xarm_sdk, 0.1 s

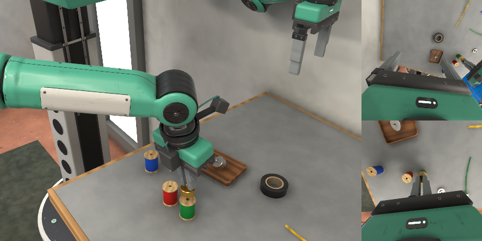R 612 -216 94, 1 18 -98, 100 -7 0, 7. L 689 78 281, 0 0 -100, 0 -100 0, 110. Camera 951 -631 588, -55 63 -55, 76 66 0
right.set_servo_cartesian([612.3, -215.5, 94.0, 179.9, -10.5, 86.1])
right.set_gripper_position(54)
left.set_servo_cartesian([689.0, 78.1, 281.1, 179.9, 0.1, 0.0])
left.set_gripper_position(850)

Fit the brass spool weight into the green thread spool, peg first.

right.set_servo_cartesian([612.6, -215.4, 91.8, 180.0, -11.1, 85.5])
right.set_gripper_position(1)
left.set_servo_cartesian([689.1, 78.1, 281.1, 180.0, 0.1, 0.0])
